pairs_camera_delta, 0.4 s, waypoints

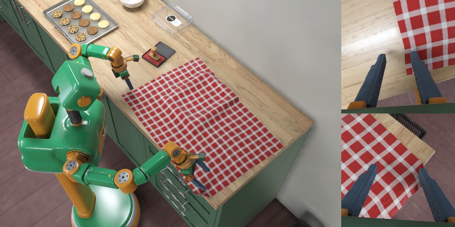R 138 263 1595, 57 56 60, -24 81 -53, 70. L -198 -142 1883, 19 47 86, 43 75 -51, 41. Camera 2439, -2 -56 -83

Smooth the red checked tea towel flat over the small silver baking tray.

R: position x=-29 y=-28 z=-52 rotation rx=-0.9 ry=-1.8 rz=-11.3 grip=+10 | L: position x=-7 y=-66 z=-11 rotation rx=+4.2 ry=+4.6 rz=-6.6 grip=+28
